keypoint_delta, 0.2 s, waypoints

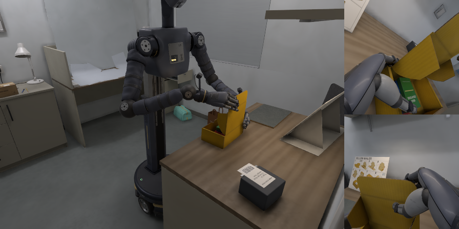R 284 390 929, 72 60 36, 66 -40 -64, 30, tips 15 22 124, 21 67 126, 4 68 125, -12 68 121, -28 88 109. L 351 536 1053, -73 17 -66, -67 -7 74, 96, tips 15 12 122, 20 -105 124, 4 -106 125, -12 -107 121, -28 -104 102. Base. Camera 1442, 0 43 90, 100 1 0

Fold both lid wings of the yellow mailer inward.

R513476539508522444497515454t500503500i500500500m500500500r500500500l500494500 L500500500503500497497500503t500500500i501499500m500500500r500500500l500500500 B500500500
